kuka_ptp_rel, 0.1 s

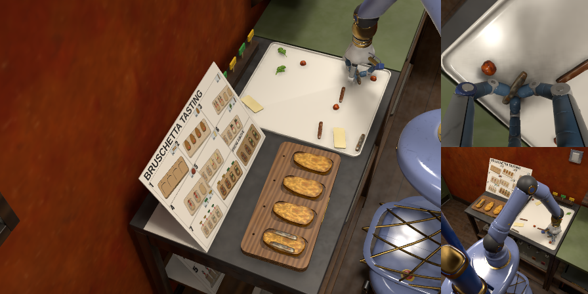R joints 17 37 -15 114 18 31 -71, 424 -209 2, 0 0 -100, 90 44 0, 14, tips 0 -17 131, 12 8 130, -11 8 130. Torso joints 505. Base. Camera 186 1116 1309, 31 -54 -78, -90 -43 -7

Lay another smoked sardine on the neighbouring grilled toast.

PTP_REL {A1 -0.09, A2 -0.27, A3 -0.11, A4 0.05, A5 -0.10, A6 0.22, A7 0.07}
GRIP(0.0)
SET_thumb({thumb_x 0.0, thumb_y 1.1, thumb_z 1.1})
